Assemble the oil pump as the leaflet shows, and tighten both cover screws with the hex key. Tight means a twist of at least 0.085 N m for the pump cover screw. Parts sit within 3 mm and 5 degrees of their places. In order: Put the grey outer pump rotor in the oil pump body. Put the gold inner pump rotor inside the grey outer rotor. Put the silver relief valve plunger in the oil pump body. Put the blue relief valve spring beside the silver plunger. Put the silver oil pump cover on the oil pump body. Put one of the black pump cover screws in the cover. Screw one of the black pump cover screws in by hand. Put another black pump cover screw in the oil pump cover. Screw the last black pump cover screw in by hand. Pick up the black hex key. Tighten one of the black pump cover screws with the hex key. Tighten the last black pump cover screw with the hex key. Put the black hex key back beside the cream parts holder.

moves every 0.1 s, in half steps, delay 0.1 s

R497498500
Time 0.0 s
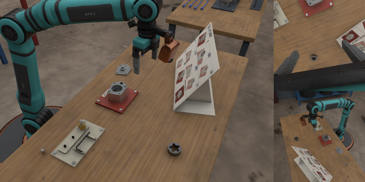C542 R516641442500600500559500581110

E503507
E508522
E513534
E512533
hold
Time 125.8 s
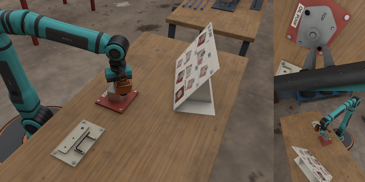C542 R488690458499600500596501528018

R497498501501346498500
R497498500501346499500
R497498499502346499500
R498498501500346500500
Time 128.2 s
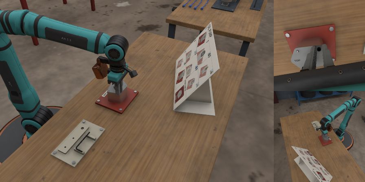C542 R488690458500600500461500408009

hold
R497498499500508500500
R497498499500548500500
R497498499500592500500
R497498499498630501500
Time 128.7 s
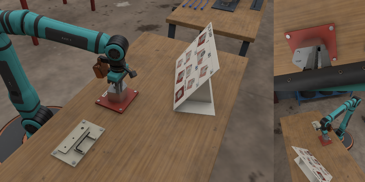C542 R488690458500600500456500410009

R497498499498646501500
R497498500499654501500
R498498499500654500500
R498498499498654499500
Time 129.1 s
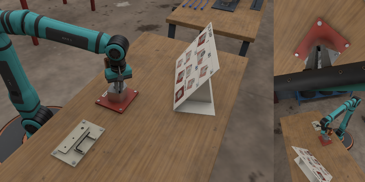C542 R487690458499600500404499472009

R498498500498654498500
R498498500498654498500
R498498500498654499500
R497498499499654498500
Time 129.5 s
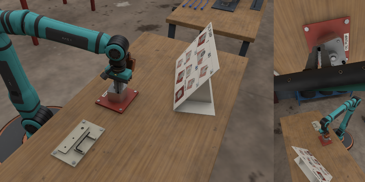C542 R487690458499600500410499543009

R499498498499654498500
R498498499498654499500
R498498499497654501500
R498498499498654499500
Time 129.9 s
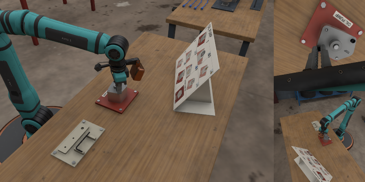C542 R487690458499600501481499598009

R500498498498656500500
R500496498498656500500
R499496498498654501500
R499496498496654500500
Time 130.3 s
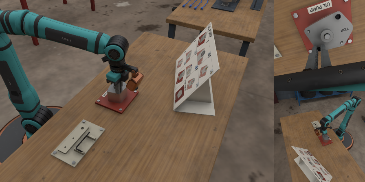C542 R487690458500600501552499586009

R499496499496654501500
R500496497497654500500
R499496497497654501500
R498496498498654500500
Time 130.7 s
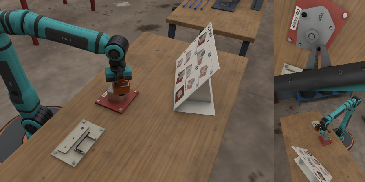C542 R487690459500600500598500519009

R498496498498654500500
R498496498498654500500
R497496497498654501500
R498496497498654501500
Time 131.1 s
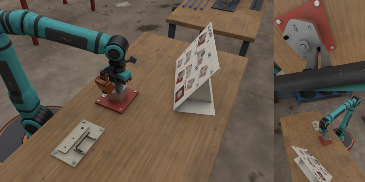C542 R488690459500600500574500432009

R497496497499648501500
R497496498499608502500
hold
R498496498500524500500
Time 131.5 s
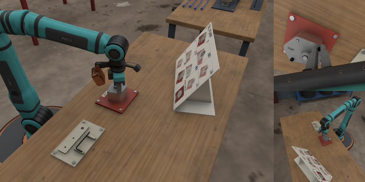C542 R488690458500600500509500400009

hold
hold
hold
R498496498498500500510
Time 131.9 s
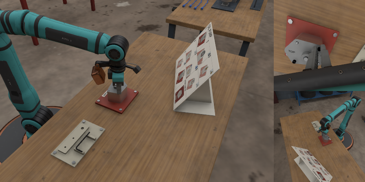C542 R488690458500600500503500400009

R498496498498500500508
hold
hold
R496498502500478500500
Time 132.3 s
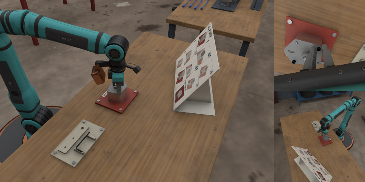C542 R488690458500600500503500400017

R496498502500438500500
R498498500500402500500
R498498500502378500500
R498498499502370501500
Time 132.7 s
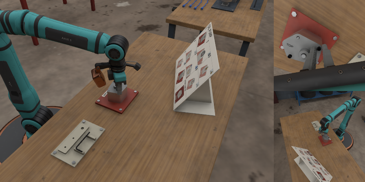C542 R487690458499600500534500406017

R497498501501368498500
R497498500501366498500
R499498501501366499500
R498498501500366500500
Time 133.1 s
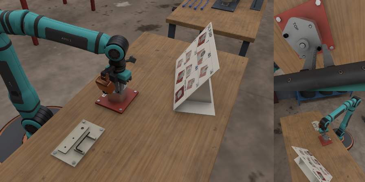C542 R487690458500600500587500451017

R498498501500366500500
R498496500500366498500
R498496500500366498500
R498498500500368498500
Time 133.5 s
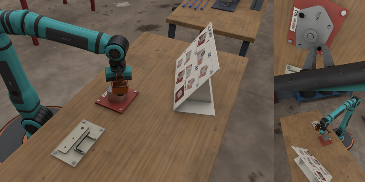C542 R488690458499600500598501522017

R498498499502368501500
R497498501502388501500
R497498500500426500500
hold
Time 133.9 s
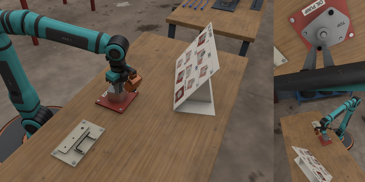C542 R488690458499600500562501578017

hold
hold
hold
R497498499500500500483
hold
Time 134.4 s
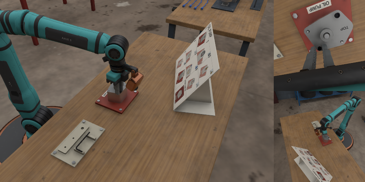C542 R487690458500600500555501584017

hold
hold
R497498499500508500500
R497498499500548500500
R497498499500592500500
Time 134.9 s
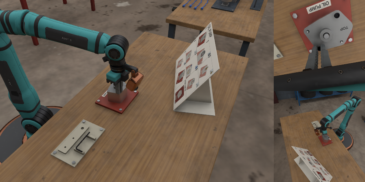C542 R488690458500600500555500584009

R497498500500630500500
R497498500499646501500
R498498499499652502500
R498498499497654501500
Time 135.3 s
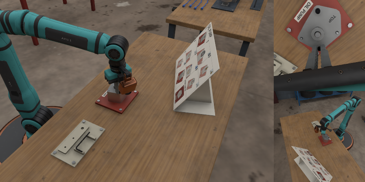C542 R487690458500600500591500541009

R498496500498654502500
R498498500498654500500
R498498500498654500500
R497498499500656500500
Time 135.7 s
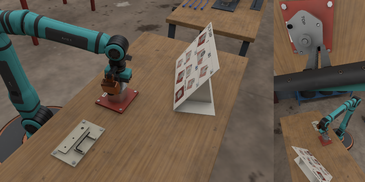C542 R487690458499600500592500460008

R499498498500656500500
R499498499500648500500
R498498499500608500500
R498498499500562500500
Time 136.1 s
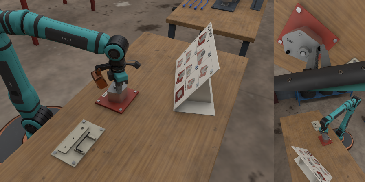C542 R487690458500600500541500409008

hold
hold
hold
hold
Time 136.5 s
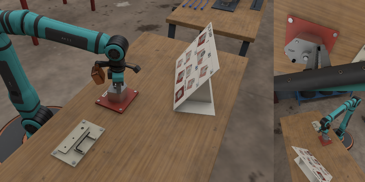C542 R487690458500600500505500400008

R500498498498500500510
R500498498498500500509
hold
R498498500
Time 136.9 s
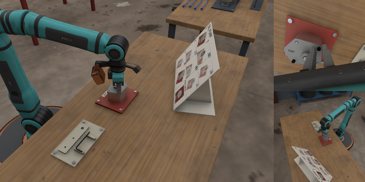C542 R488690458499600500505500400017

hold
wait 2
R496478500
R492462494500496500500
R477454471494486500500
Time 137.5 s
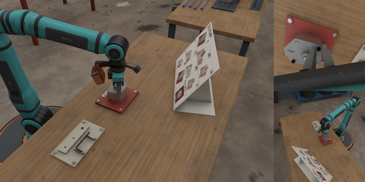C542 R487690458499600500505500400017

R459460442486472497500
R438478412478458497500
R425492391475448493500
R416504381471442491500
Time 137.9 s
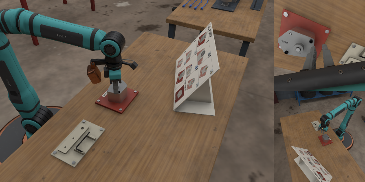C542 R483684451501600495516495401017

R415512375470440489500
R413514373471440486500
R414514373470440483500
R416514375471440483500
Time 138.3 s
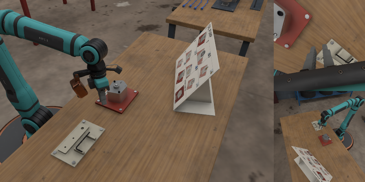C542 R470685433510598482545480413017

R419514381472442480500
R424516388476444479500
R428516394479448479500
R435522404482454481500
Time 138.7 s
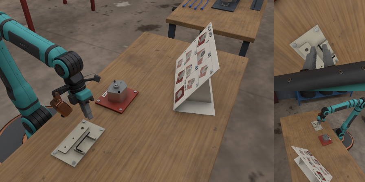C542 R458688414527593475567464435017

R442528416485460482500
R455536436488470487500
R471540459492480491500
R484536481
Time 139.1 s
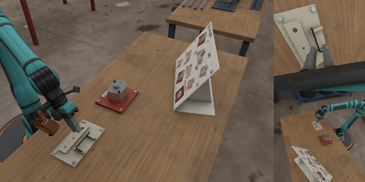C542 R449692400541588477576452455017

hold
hold
hold
hold
